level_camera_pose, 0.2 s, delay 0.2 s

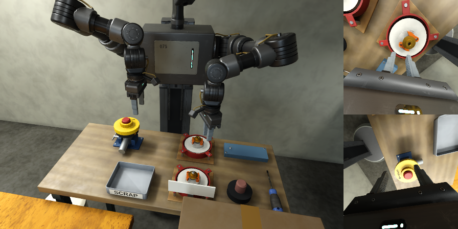R -129 501 799, 0 100 0, -19 0 -98, 70. L 161 605 747, 0 100 0, -26 0 97, 28. Base. Camera 1552, 1 56 83, 100 -2 0
R468625450500600500481500402070 L540651437500600500474500597028 B500500500

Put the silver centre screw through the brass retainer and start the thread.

L564659435500600499420500560028
